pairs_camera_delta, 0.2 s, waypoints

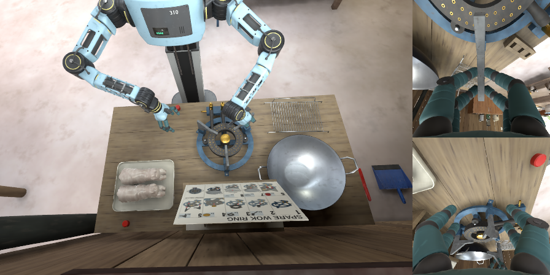R -178 -83 1005, 38 40 83, 23 -92 33, 84, tips 18 -50 131, 19 50 131, -19 50 131, -19 -49 131. L 213 -98 979, 47 4 88, -54 -78 32, 4, tips 19 10 129, 19 -11 131, -19 -10 130, -19 11 130. Base. Camera 1831, -5 -35 -93

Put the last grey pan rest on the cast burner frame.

R: position x=+0 y=+0 z=+0 grip=+1 thumb thumb_x=+0 thumb_y=+0 thumb_z=+0 index index_x=+0 index_y=+0 index_z=+0 middle middle_x=+0 middle_y=+0 middle_z=+0 ring ring_x=+0 ring_y=+0 ring_z=+0 | L: position x=+0 y=+2 z=+4 rotation rx=-0.3 ry=+0.1 rz=+0.6 grip=-4 thumb thumb_x=+0 thumb_y=-36 thumb_z=-29 index index_x=+0 index_y=+49 index_z=-55 middle middle_x=+0 middle_y=+48 middle_z=-53 ring ring_x=+0 ring_y=-47 ring_z=-51 | base forward=+0 left=+0 turn_left=+0.0
